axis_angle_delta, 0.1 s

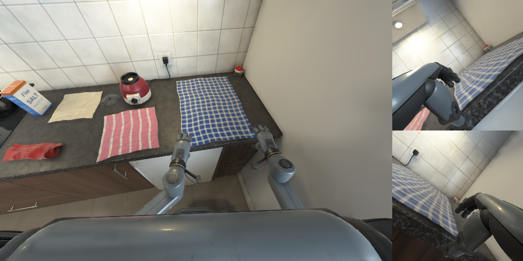R 481 -315 930, 61 2 -79, 79 1 61, 75, tips 17 1 124, 28 92 125, 6 93 125, -17 93 121. L 441 29 935, 61 -9 -79, -78 11 -62, 75, tips 16 -1 124, 28 -92 125, 6 -92 125, -17 -93 121. Base. Head -2 55. Camera 123 -3 1521, 57 -2 -82, -3 -100 0

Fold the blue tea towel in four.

right position: 0.0 0.0 0.0; rotation: -0.38 -0.34 -0.86 0.2; gripper: 7.5; thumb: 0.0 0.0 0.0; index: 0.0 0.0 0.0; middle: 0.0 -0.1 0.0; ring: 0.0 -0.1 0.0
left position: 0.0 0.1 0.0; gripper: 7.5; thumb: 0.0 0.0 0.0; index: 0.0 0.0 0.0; middle: 0.0 0.0 0.0; ring: 0.0 0.0 0.0
base: 0.0 0.0 0.0
